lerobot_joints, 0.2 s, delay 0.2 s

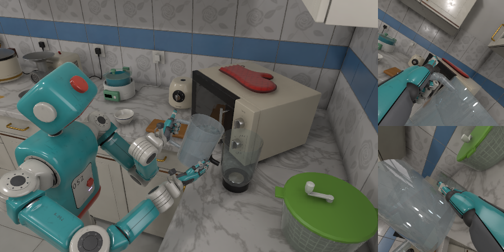R joints 73 15 -82 88 115 6 68, 385 149 196, -19 93 32, 92 28 -27, 12, tips 45 58 57, 20 77 77, 3 82 82, -12 78 78, -28 65 67. L joints 50 -1 -30 119 -86 -106 105, 351 186 297, 84 55 2, 54 -83 -10, 0, tips 36 -66 51, 15 -28 40, 4 -29 34, -8 -27 31, -19 -29 38. Torso joints 388. Camera 544 -431 701, -24 81 -54, 95 30 2
{"right_j1.pos": 72.8, "right_j2.pos": 15.5, "right_j3.pos": -81.6, "right_j4.pos": 87.6, "right_j5.pos": 114.7, "right_j6.pos": 6.1, "right_j7.pos": 68.4, "right_grip.pos": 18, "right_thumb_x.pos": 45.2, "right_thumb_y.pos": 57.9, "right_thumb_z.pos": 57.1, "right_index_x.pos": 19.9, "right_index_y.pos": 77.0, "right_index_z.pos": 76.9, "right_middle_x.pos": 3.5, "right_middle_y.pos": 81.9, "right_middle_z.pos": 81.8, "right_ring_x.pos": -12.4, "right_ring_y.pos": 78.0, "right_ring_z.pos": 77.8, "right_little_x.pos": -28.3, "right_little_y.pos": 65.4, "right_little_z.pos": 67.3, "left_j1.pos": 50.2, "left_j2.pos": -0.6, "left_j3.pos": -29.7, "left_j4.pos": 118.7, "left_j5.pos": -86.4, "left_j6.pos": -106.1, "left_j7.pos": 105.5, "left_grip.pos": 0, "left_thumb_x.pos": 36.1, "left_thumb_y.pos": -65.8, "left_thumb_z.pos": 51.5, "left_index_x.pos": 14.9, "left_index_y.pos": -27.5, "left_index_z.pos": 39.5, "left_middle_x.pos": 3.6, "left_middle_y.pos": -28.5, "left_middle_z.pos": 33.8, "left_ring_x.pos": -8.2, "left_ring_y.pos": -27.4, "left_ring_z.pos": 31.0, "left_little_x.pos": -19.0, "left_little_y.pos": -28.8, "left_little_z.pos": 38.5, "t1.pos": 388.2}

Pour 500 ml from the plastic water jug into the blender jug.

{"right_j1.pos": 74.0, "right_j2.pos": 15.6, "right_j3.pos": -83.2, "right_j4.pos": 88.3, "right_j5.pos": 116.1, "right_j6.pos": 7.5, "right_j7.pos": 68.3, "right_grip.pos": 19, "right_thumb_x.pos": 45.8, "right_thumb_y.pos": 57.5, "right_thumb_z.pos": 57.5, "right_index_x.pos": 20.0, "right_index_y.pos": 77.0, "right_index_z.pos": 76.8, "right_middle_x.pos": 3.5, "right_middle_y.pos": 81.8, "right_middle_z.pos": 81.6, "right_ring_x.pos": -12.5, "right_ring_y.pos": 77.3, "right_ring_z.pos": 78.2, "right_little_x.pos": -28.2, "right_little_y.pos": 65.7, "right_little_z.pos": 67.5, "left_j1.pos": 50.4, "left_j2.pos": -0.7, "left_j3.pos": -29.7, "left_j4.pos": 118.6, "left_j5.pos": -86.5, "left_j6.pos": -106.0, "left_j7.pos": 106.0, "left_grip.pos": 0, "left_thumb_x.pos": 36.4, "left_thumb_y.pos": -65.5, "left_thumb_z.pos": 51.2, "left_index_x.pos": 14.7, "left_index_y.pos": -29.9, "left_index_z.pos": 37.4, "left_middle_x.pos": 3.3, "left_middle_y.pos": -31.4, "left_middle_z.pos": 34.8, "left_ring_x.pos": -8.8, "left_ring_y.pos": -29.9, "left_ring_z.pos": 30.2, "left_little_x.pos": -19.2, "left_little_y.pos": -30.1, "left_little_z.pos": 37.6, "t1.pos": 388.4}
